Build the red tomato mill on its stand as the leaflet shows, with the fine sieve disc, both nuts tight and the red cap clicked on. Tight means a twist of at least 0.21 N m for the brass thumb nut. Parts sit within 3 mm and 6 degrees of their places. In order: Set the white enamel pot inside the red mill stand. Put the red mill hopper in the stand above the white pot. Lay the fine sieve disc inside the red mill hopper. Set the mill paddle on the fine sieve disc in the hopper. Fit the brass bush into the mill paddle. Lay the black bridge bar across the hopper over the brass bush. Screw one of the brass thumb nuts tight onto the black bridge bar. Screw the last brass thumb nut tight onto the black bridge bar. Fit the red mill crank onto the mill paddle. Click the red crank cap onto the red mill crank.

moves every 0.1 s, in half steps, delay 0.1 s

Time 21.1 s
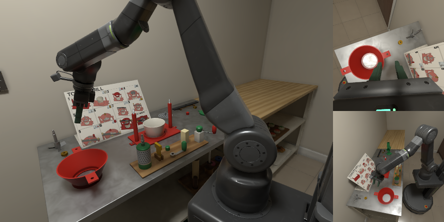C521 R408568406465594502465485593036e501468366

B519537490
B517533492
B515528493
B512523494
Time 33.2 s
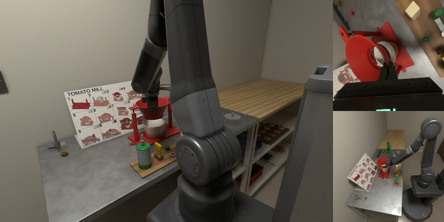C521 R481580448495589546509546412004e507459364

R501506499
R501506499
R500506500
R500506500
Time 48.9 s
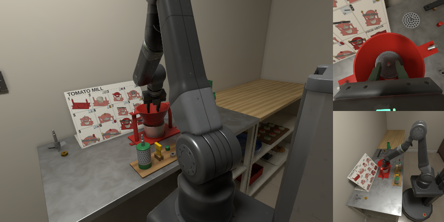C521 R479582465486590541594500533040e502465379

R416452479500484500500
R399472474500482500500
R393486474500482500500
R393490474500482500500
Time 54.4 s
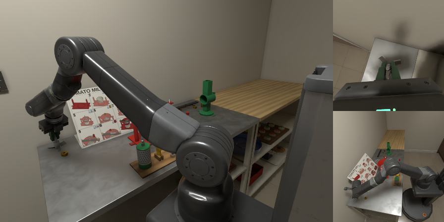C521 R356607442464591523553500585013e441506380

R504422479
R508404471
R510398471500502500500
R526404478
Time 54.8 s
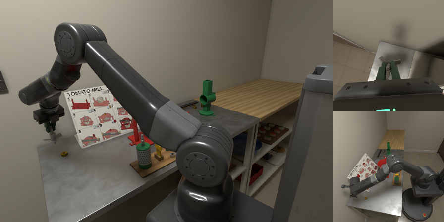C521 R357591438464591523553500585013e445497376

R552414488499506501500
R577428503499508501500
R591446514499510499500
R598462521499512499500
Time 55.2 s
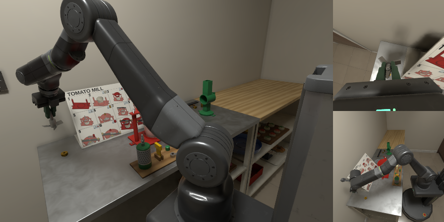C521 R367572435465590524556500583013e457484371

R601472526500512500500
R603476528500510500500
R603476528501510499500
R604478529501512499500
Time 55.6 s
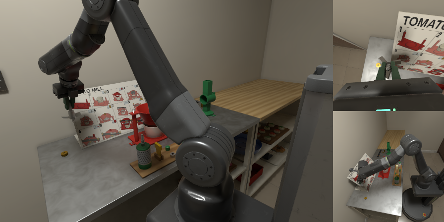C521 R388566441467591526563501578013e471473370

R604478526500512500500
R603478528500512500500
R603478528499512499500
R603478528499512499500
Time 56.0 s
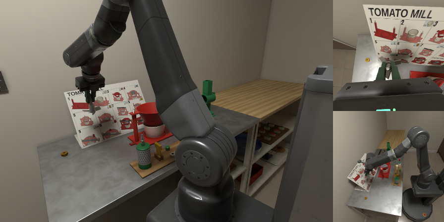C521 R411561447469590529570500572013e485466368

R603478528501512499500
R601478526501512499500
R601478526500512500500
R603476528500512500500
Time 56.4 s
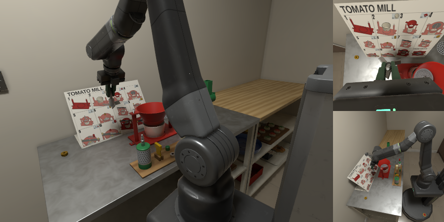C521 R434557454472591532576500565013e496462366

R604478526500512500500
R603480525501512499500
R603488525500512497500
R598506527499510499500
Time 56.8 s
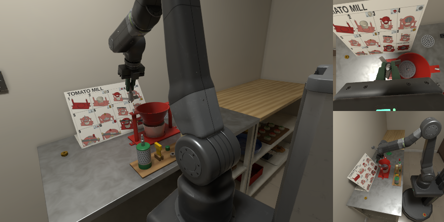C521 R456552460475591534581501558013e506459363

R591530525500510500500
R574556520501510499500
R547576511501506499500
R523576505
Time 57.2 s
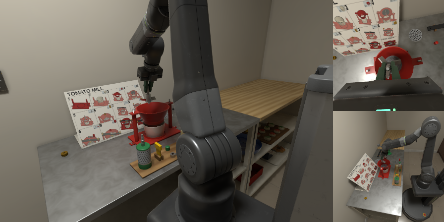C521 R476559465478591536586501552013e510460366

R508560500
R503534497
R500512497
hold
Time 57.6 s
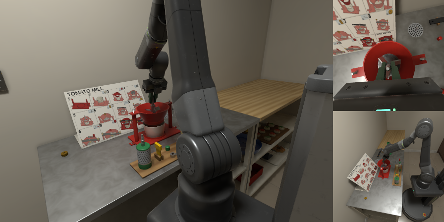C521 R479572466478591536586500551013e507462373

hold
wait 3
R498498496
hold
hold
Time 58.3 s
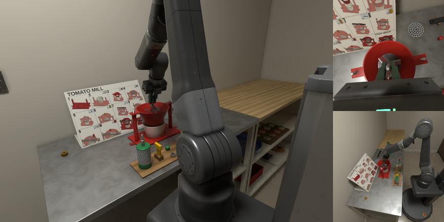C521 R479573466478591536586500551013e507462373

hold
R500500497
R500506497
R499508499
R499508499
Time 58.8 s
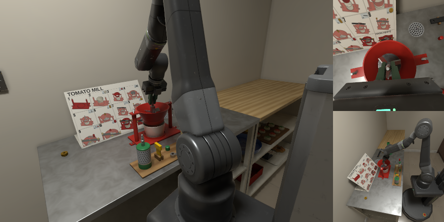C521 R479574466478591536586500551013e507462374

R500510497
R501510496
R501508499
R501508499
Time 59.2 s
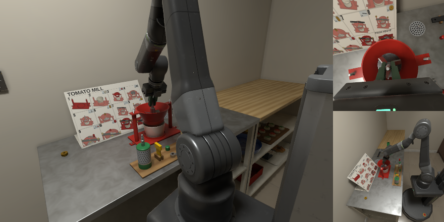C521 R478576466478591536586500551013e506463375

R501510499
R500510497
R500508497
R500508497
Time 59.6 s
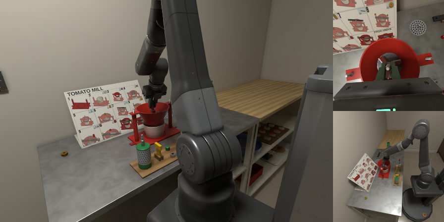C521 R478579466479591536586500551013e505463377

R501508499
R501508499
R500508497
R500510497
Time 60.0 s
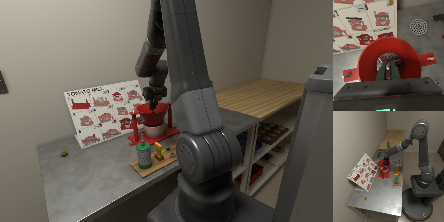C521 R478581466478591536586500551013e505464378

R501510499
R501508499
R501506499
R500498497
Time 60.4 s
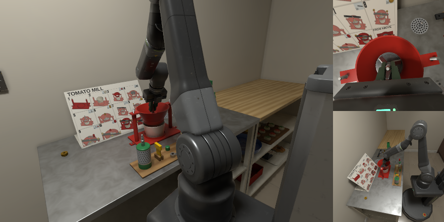C521 R478583466478591536586500551013e504465380

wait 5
R501498499500500500533
hold
hold
hold
hold
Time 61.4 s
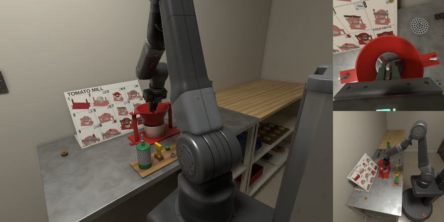C521 R478583466478591536586500551015e504465380

hold
hold
R501490496
R501476496
